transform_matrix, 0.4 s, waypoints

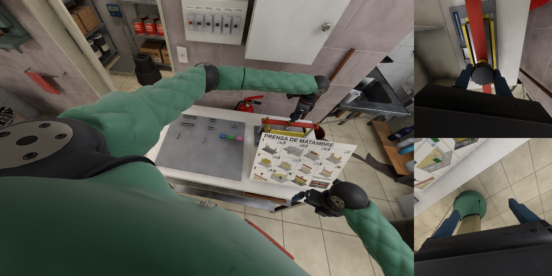R 411 -305 162, 0 0 -100, 0 -100 0, 110. L 836 -137 213, 1 0 -100, 100 -2 1, 47. Base. Head 29 57. Camera 125 28 855, 47 26 -84, 48 -88 -1
right matrix: 1.000 0.000 -0.003 0.411 0.000 -1.000 0.000 -0.305 -0.003 0.000 -1.000 0.162; gripper: 0.110
left matrix: 0.022 1.000 0.006 0.836 1.000 -0.022 -0.002 -0.137 -0.002 0.006 -1.000 0.213; gripper: 0.047
base: 0.000 0.000 0.000
head: 0.499 1.001

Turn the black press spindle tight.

right matrix: 1.000 0.000 -0.002 0.411 0.000 -1.000 -0.001 -0.305 -0.002 0.001 -1.000 0.162
left matrix: 0.801 0.598 0.005 0.836 0.598 -0.801 -0.004 -0.137 0.002 0.006 -1.000 0.212; gripper: 0.037
